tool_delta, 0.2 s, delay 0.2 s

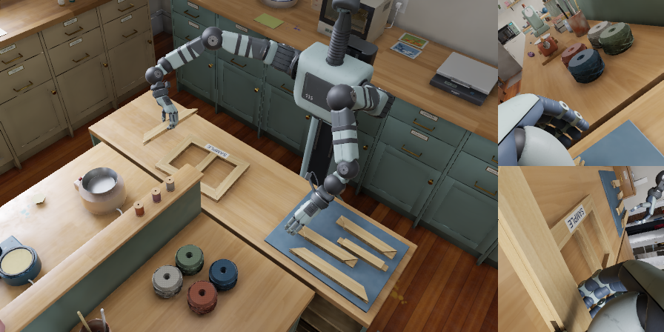R -260 1225 1358, -16 95 -27, 79 -4 -61, 33, tips 12 17 104, 17 62 105, 3 63 105, -11 62 102. L 222 1212 869, -30 95 12, 60 9 79, 48, tips 13 -9 105, 18 -69 105, 3 -70 105, -10 -70 102. Base. Camera 1303, 4 73 68, 100 -6 0

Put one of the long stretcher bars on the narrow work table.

R504498512499500499485t500510498i500495499m500498499r500499500 L502500500500500500501t500500500i500500500m500500500r500501500 B500500500
